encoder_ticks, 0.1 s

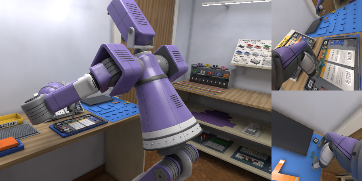R joints 77 45 -45 65 48 -55 24, 656 -370 829, 0 5 -100, 98 -18 0, 22, tips 17 21 106, 17 73 108, 6 43 74, -10 40 65. L joints 65 57 -52 119 59 -58 7, 461 151 853, 0 1 -100, -71 71 0, 0, tips 21 -44 80, 17 -48 125, 7 -43 74, -10 -40 66. Torso joints 415. Base. Camera -536 728 1316, 64 -72 -25, -74 -67 5
2923,2557,1535,2788,2598,1427,2319,22,17,21,106,17,73,108,6,43,74,-10,40,65,2786,2702,1460,3402,2715,1390,2132,0,21,-44,80,17,-48,125,7,-43,74,-10,-40,66,415,0,0,2048

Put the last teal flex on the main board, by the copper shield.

2914,2547,1534,2771,2593,1446,2315,22,16,21,106,17,73,107,6,43,74,-10,40,66,2776,2699,1457,3394,2709,1404,2127,0,22,-44,80,17,-48,124,7,-43,74,-9,-41,66,414,0,0,2048
